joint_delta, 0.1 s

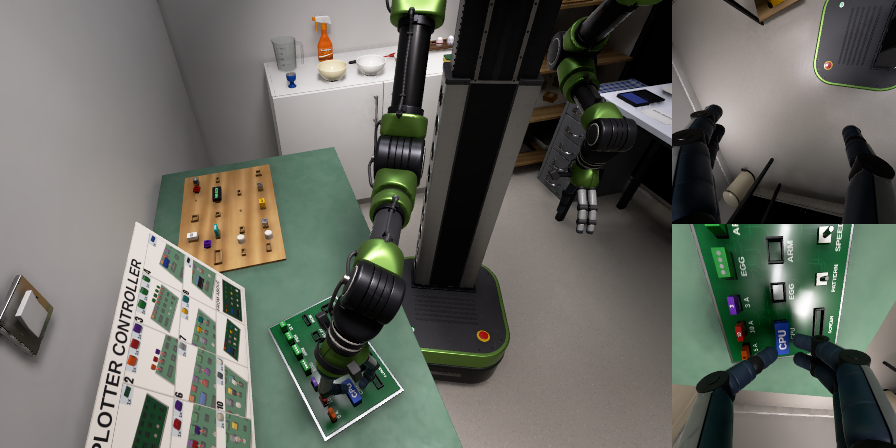R joints 6 29 68 -23 -72 -133, 673 -310 914, -4 10 -99, -64 77 10, 16, tips 0 -15 143, 12 18 146, -12 17 146. L joints 0 -52 138 0 -105 -1, 164 221 893, 37 0 -93, -93 0 -37, 126, tips 0 75 145, 12 -74 147, -12 -74 147. Torso joints 705. Base. Camera 970 -267 1594, -71 -12 -69, -13 99 -4

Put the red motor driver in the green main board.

R500504542506456480505t500496502i500501500m500502500 L499500500500500501500 B500500500
